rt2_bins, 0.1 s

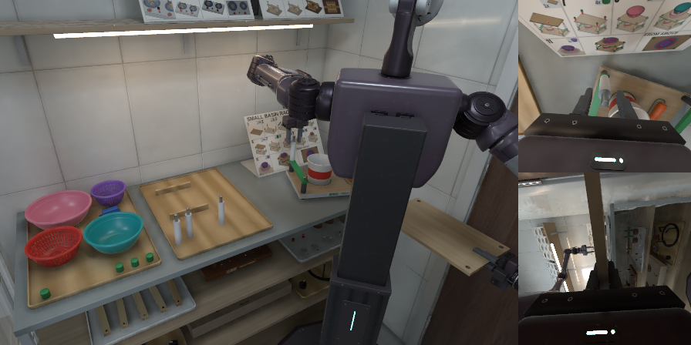R 150 -388 44, 70 71 0, 0 0 -100, 12. L 568 319 191, 1 0 -100, 61 -79 1, 44. Base. Camera -909 110 823, 85 21 -48, 26 -97 2

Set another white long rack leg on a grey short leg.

0 128 128 128 128 128 128 255 125 129 138 128 128 128 153 128 128 128
